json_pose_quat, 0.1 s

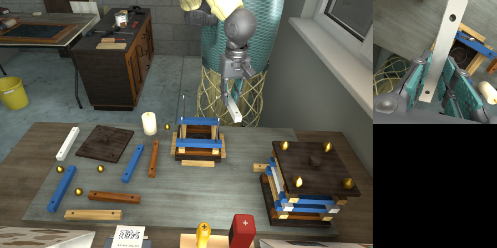R 620 -74 1071, 1 1 -100, 26 -96 -1, 21. Base. Camera 1260 -151 1514, -74 -8 -67, -11 99 0
{"arm": {"position": [0.620, -0.074, 1.071], "rotation": [0.003, -0.991, -0.132, -0.004], "gripper": 0.021}, "base": [0.000, 0.000, 0.000]}

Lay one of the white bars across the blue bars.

{"arm": {"position": [0.616, -0.090, 1.077], "rotation": [0.001, -0.998, -0.059, 0.000], "gripper": 0.000}}
